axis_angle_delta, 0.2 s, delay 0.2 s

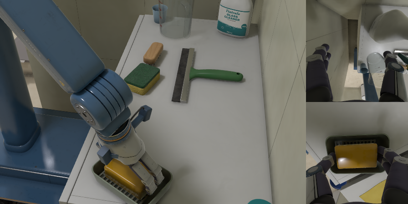R 515 -519 39, 10 21 -97, 88 -47 -1, 97, tips 0 -59 145, 12 55 147, -12 55 147. L 659 225 180, 0 0 -100, 0 -100 0, 126, tips 0 75 145, 12 -74 147, -12 -74 147. Camera 637 -953 615, -13 74 -66, 98 18 0

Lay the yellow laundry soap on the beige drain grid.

right position: 0.0 0.0 0.0; rotation: -0.64 0.70 -0.32 0.1; gripper: 10.2; thumb: 0.0 -0.2 0.0; index: 0.0 0.4 0.0; middle: 0.0 0.3 0.0
left position: 0.0 0.0 0.0; rotation: -0.07 -1.00 0.02 0.1
